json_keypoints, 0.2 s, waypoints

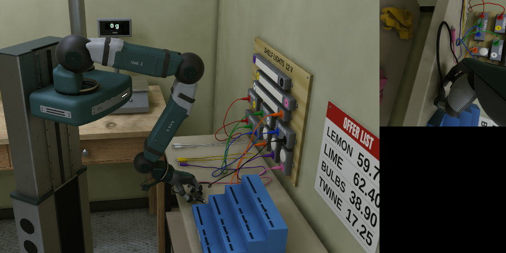R 395 182 3, 75 -17 -64, 22 98 0, 1, tips 17 35 106, 19 57 107, 6 45 63. Base. Camera 879 -1002 854, -37 83 -41, 91 41 2
{"arm": {"points": [304.9, 201.8, 79.9, 392.3, 171.2, 2.7, 396.9, 192.1, 2.7], "thumb": [17.1, 34.9, 105.6], "index": [18.6, 57.5, 106.9], "middle": [6.5, 45.2, 62.6]}, "base": [0.0, 0.0, 0.000]}

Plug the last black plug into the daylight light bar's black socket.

{"arm": {"points": [298.2, 202.5, 78.8, 386.3, 174.1, 1.6, 390.2, 193.7, 1.6], "thumb": [18.1, 42.5, 101.5], "index": [20.0, 50.6, 104.1], "middle": [6.5, 44.4, 63.2]}}
